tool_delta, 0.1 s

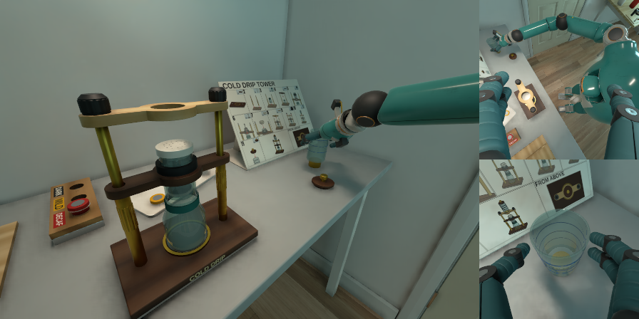R 254 204 595, -7 58 81, 100 -1 8, 79, tips 0 -49 145, 12 48 146, -12 47 147. L -125 -329 164, 69 72 -6, 9 -17 -98, 126, tips 0 75 145, 12 -74 147, -12 -74 147. Base. Head -9 24. Camera 1052, 0 41 91, 100 0 0

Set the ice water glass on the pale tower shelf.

R500501500500500500491t500506500i500495500m500496500 L500500500 B500500500
